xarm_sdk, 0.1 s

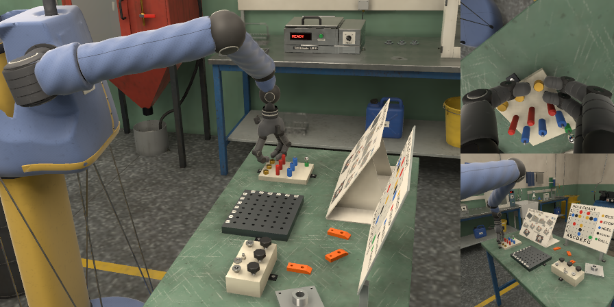R 710 232 31, -1 1 -100, 72 69 0, 21, tips 0 -23 158, 15 21 160, -15 21 160. Base. Camera 871 -1678 945, -15 90 -42, 99 14 -6
arm.set_servo_cartesian([709.8, 232.1, 31.1, -180.0, -0.6, 133.6])
arm.set_gripper_position(115)
arm.move_thumb(0.0, -22.6, 158.1)
arm.move_index(15.2, 20.6, 159.8)
arm.move_middle(-15.2, 20.6, 159.8)
base.move(0.0, 0.0, 0.0)

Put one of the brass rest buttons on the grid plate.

arm.set_servo_cartesian([709.8, 231.3, 27.6, -180.1, -0.6, 133.7])
arm.set_gripper_position(116)
arm.move_thumb(0.0, -22.5, 158.2)
arm.move_index(15.2, 20.8, 159.9)
arm.move_middle(-15.2, 20.8, 159.9)
base.move(-0.1, 0.2, 0.0)
